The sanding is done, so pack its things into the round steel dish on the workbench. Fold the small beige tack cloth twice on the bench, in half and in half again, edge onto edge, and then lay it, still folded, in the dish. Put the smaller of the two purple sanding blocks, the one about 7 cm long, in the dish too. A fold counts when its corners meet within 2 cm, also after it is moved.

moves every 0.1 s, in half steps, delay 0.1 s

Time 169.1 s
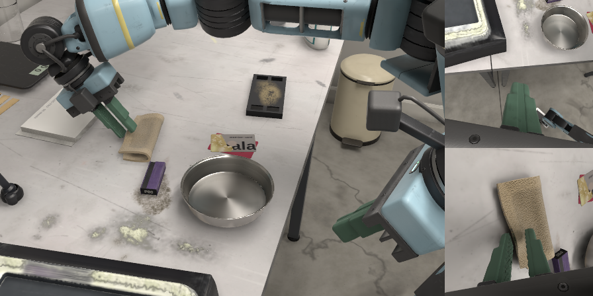C539 R458637431555583491582444488017e503578442 L532592329455582535561500579000e579574241

R482468504498490503500
R485472503495480506500
R493480505493474509500
R502490504491470511500
R505496504491468511500
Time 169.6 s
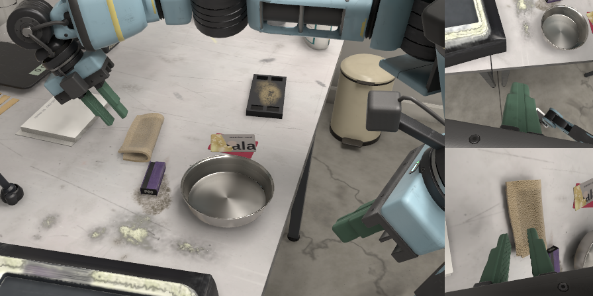C539 R454630431553585495585447500022e502574439 L532592329455582535561500579000e579574241

R504498501493468509500e514478531
R504498501493468509500
R506498502491468511500
R506496502491468511500
R506496502491468511500
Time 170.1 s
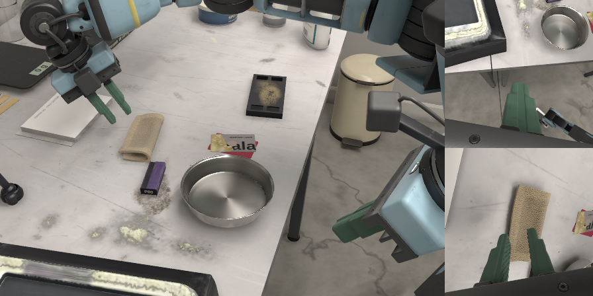C539 R455629432543590504585458531022e506569449 L532592329455582535561500579000e579574241

R504496501491468511500
R504496501491468508503
R504496501491468508500
R503496500491468511500
R503496500491468511500
